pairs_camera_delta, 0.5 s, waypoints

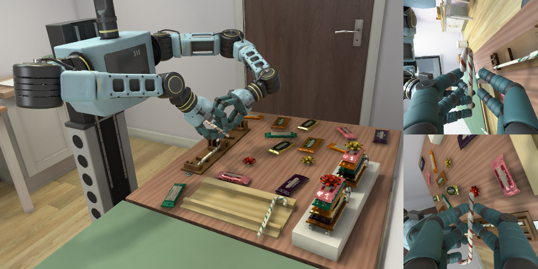R 53 -14 995, 64 51 58, -61 79 -3, 3, tips 19 -9 131, 19 10 131, -19 10 131, -19 -11 131. L 49 -46 1056, -79 59 -20, 41 73 54, 21, tips 19 19 131, 19 -19 131, -19 -19 131, -19 18 131. Base. Camera 544, -8 -91 -41

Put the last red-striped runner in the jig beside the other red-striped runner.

R: position x=+0 y=+0 z=+0 rotation rx=+0.1 ry=+0.0 rz=+0.0 grip=-3 thumb thumb_x=+0 thumb_y=+8 thumb_z=-4 index index_x=+0 index_y=-14 index_z=-6 middle middle_x=+0 middle_y=-13 middle_z=-6 ring ring_x=+0 ring_y=+12 ring_z=-5 | L: position x=-13 y=+9 z=-4 rotation rx=+0.2 ry=+0.2 rz=-0.1 grip=+1 thumb thumb_x=+0 thumb_y=+0 thumb_z=+0 index index_x=+0 index_y=-1 index_z=+0 middle middle_x=+0 middle_y=+0 middle_z=+0 ring ring_x=+0 ring_y=+0 ring_z=+0 | base forward=+0 left=+0 turn_left=+0.0
